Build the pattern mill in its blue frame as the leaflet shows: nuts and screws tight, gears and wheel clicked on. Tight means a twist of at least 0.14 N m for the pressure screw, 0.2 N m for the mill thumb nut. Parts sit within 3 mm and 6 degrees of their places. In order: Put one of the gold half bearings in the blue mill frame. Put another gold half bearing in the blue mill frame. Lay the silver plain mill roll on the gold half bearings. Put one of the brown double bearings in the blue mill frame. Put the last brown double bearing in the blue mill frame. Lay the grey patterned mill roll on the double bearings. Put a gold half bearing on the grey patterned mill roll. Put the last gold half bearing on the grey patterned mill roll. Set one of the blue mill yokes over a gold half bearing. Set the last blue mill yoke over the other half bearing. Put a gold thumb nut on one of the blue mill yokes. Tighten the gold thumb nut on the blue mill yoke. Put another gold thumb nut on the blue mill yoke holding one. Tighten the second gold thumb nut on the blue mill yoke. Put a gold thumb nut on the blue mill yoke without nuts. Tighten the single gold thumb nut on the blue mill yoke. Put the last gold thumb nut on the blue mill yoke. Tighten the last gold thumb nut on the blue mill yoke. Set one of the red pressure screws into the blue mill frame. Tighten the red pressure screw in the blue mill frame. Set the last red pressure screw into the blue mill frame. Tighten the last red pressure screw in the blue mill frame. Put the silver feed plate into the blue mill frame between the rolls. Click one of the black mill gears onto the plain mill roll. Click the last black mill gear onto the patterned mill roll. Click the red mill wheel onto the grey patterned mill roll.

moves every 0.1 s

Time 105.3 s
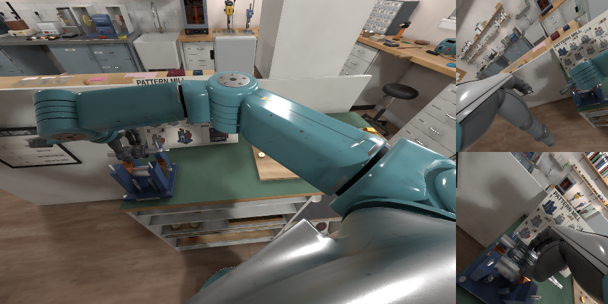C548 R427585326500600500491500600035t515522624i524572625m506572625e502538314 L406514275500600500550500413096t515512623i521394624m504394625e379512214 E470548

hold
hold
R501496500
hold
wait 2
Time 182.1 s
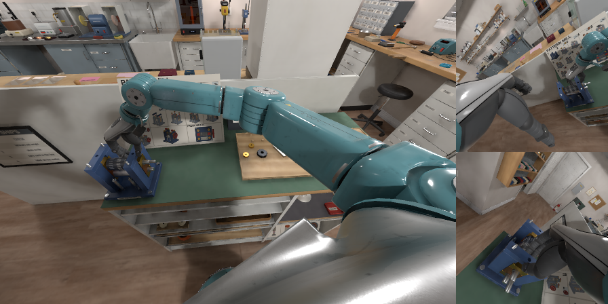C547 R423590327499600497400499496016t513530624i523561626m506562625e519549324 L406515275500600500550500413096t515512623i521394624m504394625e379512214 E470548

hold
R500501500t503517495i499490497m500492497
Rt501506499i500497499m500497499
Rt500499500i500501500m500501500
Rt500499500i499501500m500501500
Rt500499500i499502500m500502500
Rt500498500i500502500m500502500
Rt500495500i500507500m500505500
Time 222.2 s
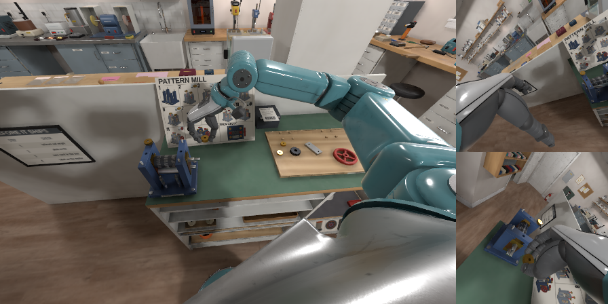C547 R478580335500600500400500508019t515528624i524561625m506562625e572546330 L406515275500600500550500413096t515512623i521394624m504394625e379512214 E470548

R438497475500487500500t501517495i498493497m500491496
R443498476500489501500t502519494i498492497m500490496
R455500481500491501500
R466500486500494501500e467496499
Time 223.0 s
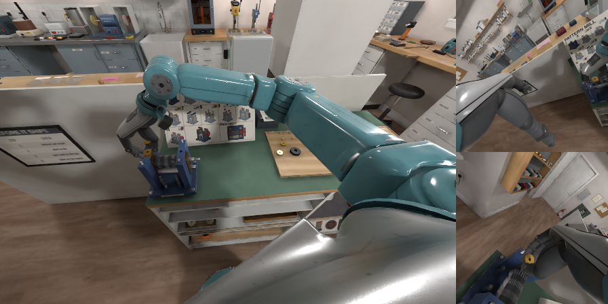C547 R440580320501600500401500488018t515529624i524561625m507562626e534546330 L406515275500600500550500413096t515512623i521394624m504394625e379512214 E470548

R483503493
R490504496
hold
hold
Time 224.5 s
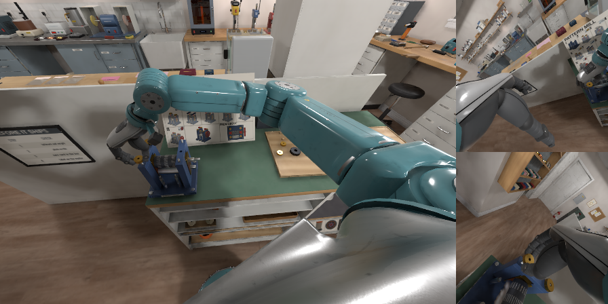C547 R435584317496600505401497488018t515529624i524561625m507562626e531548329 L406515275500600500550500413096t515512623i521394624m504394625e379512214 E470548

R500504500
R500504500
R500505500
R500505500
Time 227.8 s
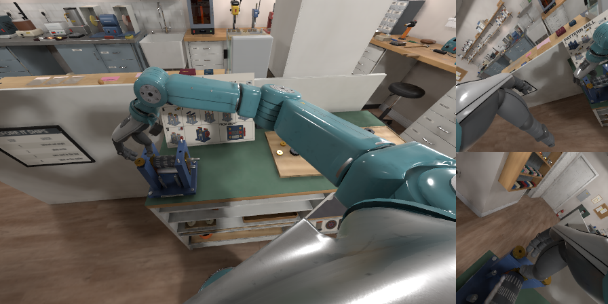C548 R432586322500600501401500487030t515524624i524569625m506568625e527549328 L406514275500600500550500413096t515512623i521394624m504394625e379512213 E470548

R501500459499500499500e500497500
R523499467
R529499485499500501500t511510500
R516501512t503504500
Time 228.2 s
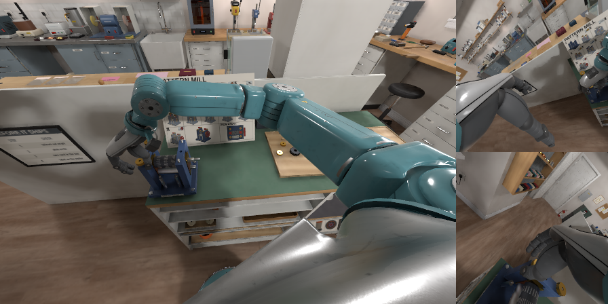C547 R438586311500600500401500487031t515524625i524569626m506569625e532549330 L406515275500600500550500413096t515512623i521394624m504394625e379513214 E470548

R500501530t500501500
R496501540
R496501536t499499500m499493499
R485501516i499495499
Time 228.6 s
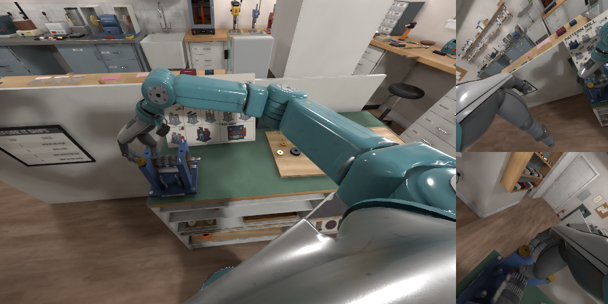C547 R438586324500600500401500487031t515525625i524572626m506570625e532549329 L406515275500600500550500413096t515512623i521394624m504394625e379512214 E470548

R474500490m500499500
R482500467
R502500459m500501500e501497501
R524499467t506503500
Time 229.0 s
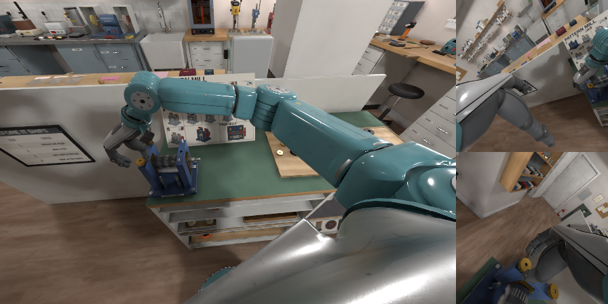C548 R432587315501600500401501487038t506516625i524569625m506569625e527549327 L406515275500600500550500413096t515512623i521394624m504394625e379512213 E470548

R529499485t511510500
R516501512t503504500
R500501530t500501500
R496501540
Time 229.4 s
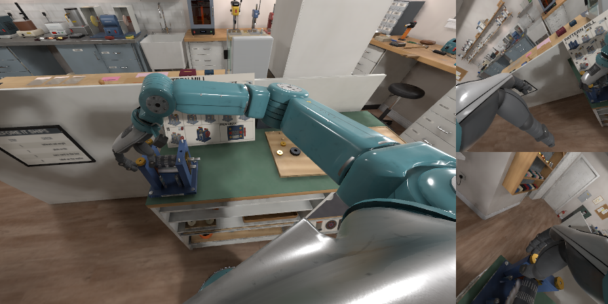C547 R438586316499600500401499487032t516525625i524569625m507575627e533549330 L406515275500600500550500413096t515512623i521394624m504394625e379512214 E470548

R496501536m499493498
R485501516m500497499
R475500490
R482500467
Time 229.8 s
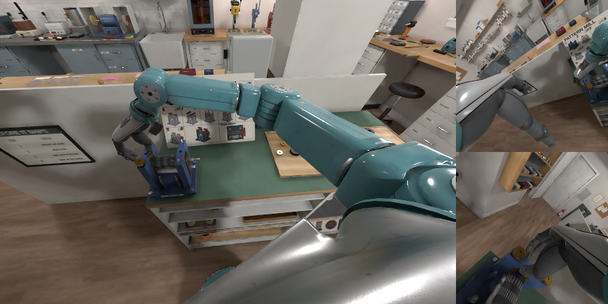C548 R432586322500600499401500487030t515525625i524569625m506569625e526549328 L406515275500600500550500413096t515512623i521394624m504394625e379512213 E470548

R502500459e501497501
R523500467
R529499486t510510499
R516500513t503504499
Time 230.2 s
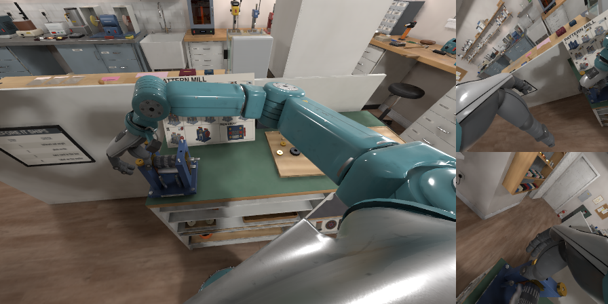C547 R438586311500600500401500487030t515524625i524569625m506569625e532549330 L406515275500600500550500413096t515512623i521394624m504394625e379512214 E470548

R500500530t500501500
R497501539
R497502535t499499500
R485501516
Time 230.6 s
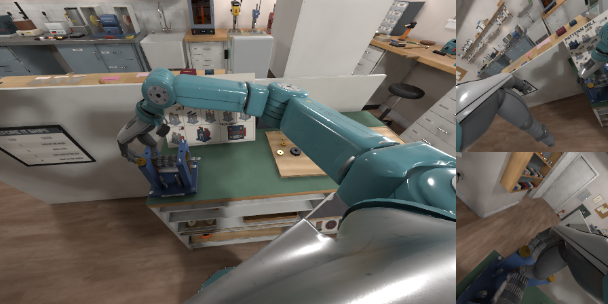C547 R438586323500600500401500487032t515525624i524573626m506569625e533549330 L406515275500600500550500413096t515512623i521394624m504394625e379512214 E470548

R474500490i499496499
R482500467i500499500
R502500459e501497501
R524500467t506504500
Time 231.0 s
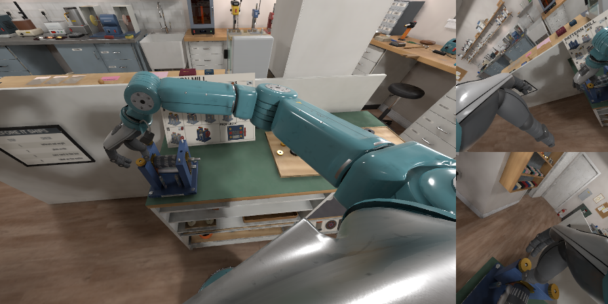C548 R432587314501600500401501487038t507516624i524569625m506569625e527548327 L406515275500600500550500413096t515512623i521394624m504394625e379512213 E470548

R529499486t510510500
R516500513t503504500
R500500530t500501500
R497501539
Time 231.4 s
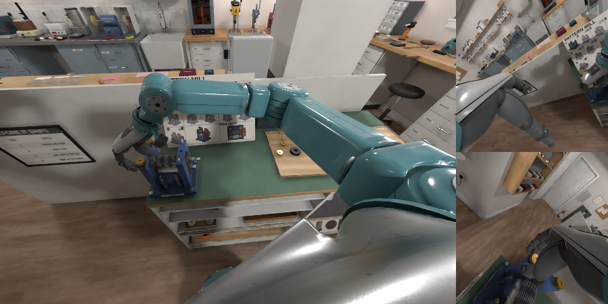C547 R438586316499600500401499487032t516525624i524569625m508575626e533548330 L406514275500600500550500413096t515512623i521394624m504394625e379512214 E470548

R497502536
R485501517
R474500490i499495499
R482500466i500499500e483495495
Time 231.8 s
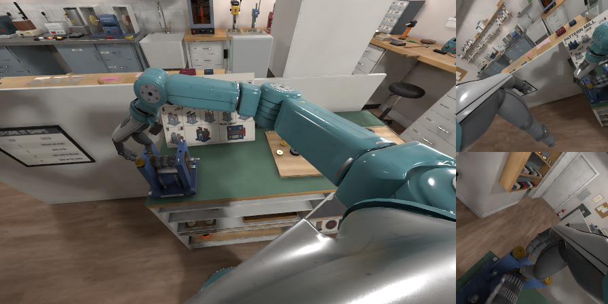C548 R432586322500600499401500487029t515525624i524569625m506569625e526548328 L406514275500600500550500413096t515512623i521394624m504394625e379512213 E470548

R502500459
R524500467t507503500i500501500
R529499486t511510500
R516500513t503504500
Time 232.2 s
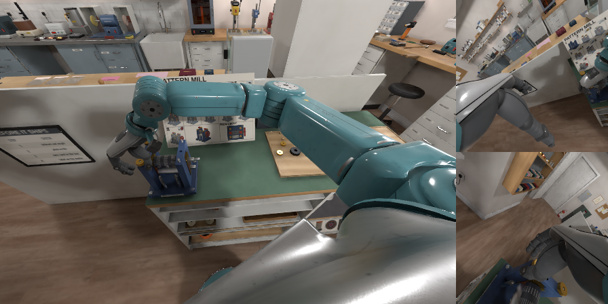C547 R438586311500600500401500487031t515524624i524569625m506569625e532548330 L406514275500600500550500413096t515512623i521394624m504394625e379512214 E470548

R500501530t500501500
R496501539
R496501536
R485501517i499495499
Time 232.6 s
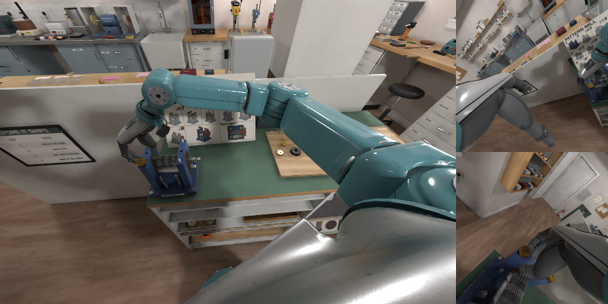C547 R438586323500600500401500487032t516525624i524573626m506569625e533548330 L406515275500600500550500413096t515512623i521394624m504394625e379512214 E470548

R475500490
R482500466
R501500459e500496500
R523500467
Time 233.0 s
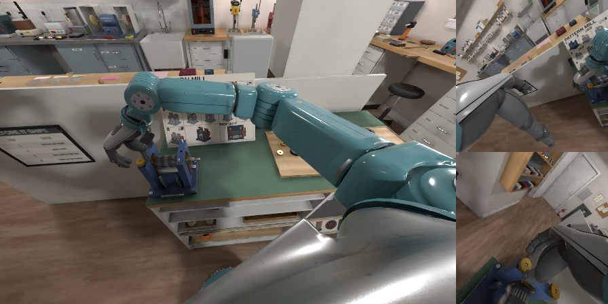C548 R432587315501600500401501487039t507516625i524569625m506569625e527548327 L406515275500600500550500413096t515512623i521394624m504394625e379512213 E470548

R529498486t510510499
R516501513t503504499
R500501530t500501500
R497501539m500499500
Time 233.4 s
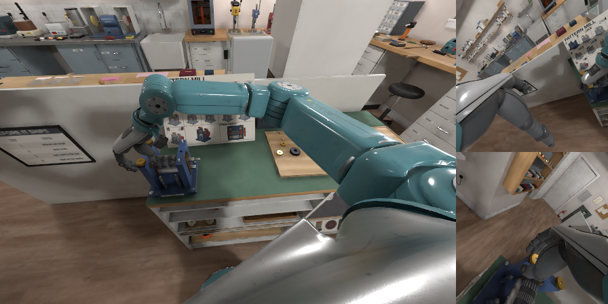C547 R438587316499600500401499487032t516525624i524569625m508575626e533548330 L406515275500600500550500413096t515512623i521394624m504394625e379513214 E470548

R497501535m499494499
R485501517
R476500494i499495500
R489499480i499499500
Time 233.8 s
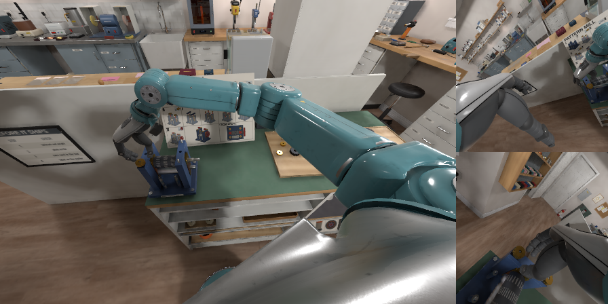C548 R432587322500600499401500487029t515525624i524569625m507569625e527548328 L406515275500600500550500413096t515512623i521394624m504394625e379512213 E470548

R508500479
R513500487t502500500i500501500m500501500
hold
hold
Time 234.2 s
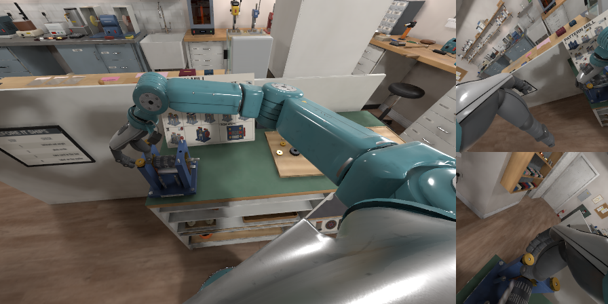C547 R435587317500600500401500487030t515524624i524569625m507569625e529549329 L406515275500600500550500413096t515512623i521394624m504394625e378513214 E470548

hold
hold
hold
Rt500501500i500499500m500499500
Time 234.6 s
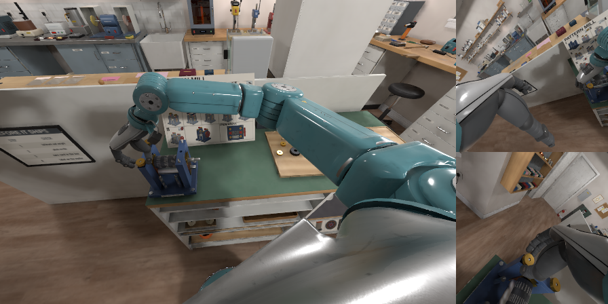C547 R435587317500600500401500487031t515524624i524569625m507570625e529549329 L406515275500600500550500413096t515512623i521394624m504394625e379513214 E470548

Rt500505500i500495500m500495500
Rm500495500
Rt500499500i500495500m500495500
Rt500499500i500495500m500495500
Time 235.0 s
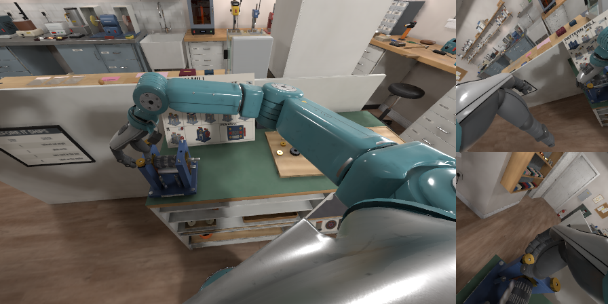C547 R435587317500600500401500487023t515526625i524564625m507565625e529549329 L406515275500600500550500413096t515512623i521394624m504394625e379513214 E470548

Ri500495500m500495500
Ri500495500m500499500
Rt500503499i500499499m500498499
Rt501516496i499494498m499493497
Rt502525492i498489496m499488495
hold
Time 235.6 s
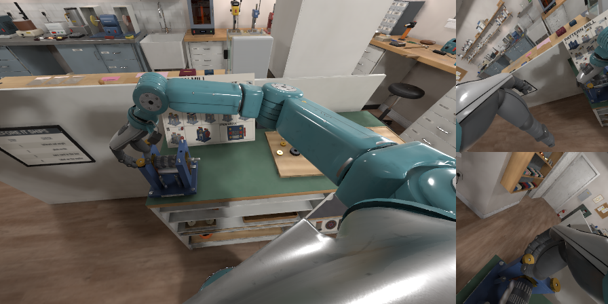C547 R435587317500600500401500487018t515528624i524560625m506561625e529549329 L406515275500600500550500413096t515512623i521394624m504394625e379513214 E470548

Rt503522493i498489496m500488495
hold
Rm499488495
Rt503523493
hold
R500500500500502500500t503524492i497488496e500495501
R499500500500507500500t503527490i497487495m500486493
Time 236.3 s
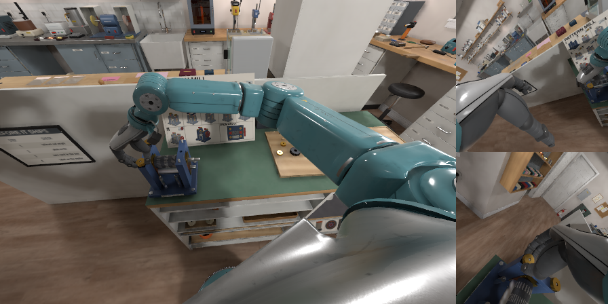C547 R435587317500600500401500489017t514528624i524560625m506561625e530548329 L406515275500600500550500413096t515512623i521394624m504394625e379512214 E470548

R499500500500512500500t504530488i497485494m500484492
R500500500500514500500t505531488
R500500499500515500500
R500500499500515500500
